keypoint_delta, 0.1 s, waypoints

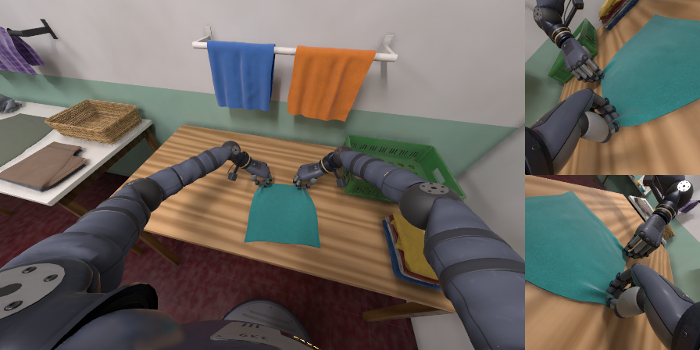R 180 612 477, -3 100 8, -100 -3 6, 3, tips 16 41 122, 21 59 125, 4 59 124, -13 56 121, -27 58 109. L -5 612 493, 5 100 8, -100 4 7, 2, tips 16 -41 122, 21 -58 125, 4 -58 124, -12 -56 122, -27 -58 109. Base. Head 14 48. Camera 628, 0 74 67, 100 0 0

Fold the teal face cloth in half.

R498472482500497523509497522t500508497i500495498m500498499r500499500l500500500 L500473482504498522495498522t500491497i499506498m500503499r500502500l500502500 B500500501 E499500
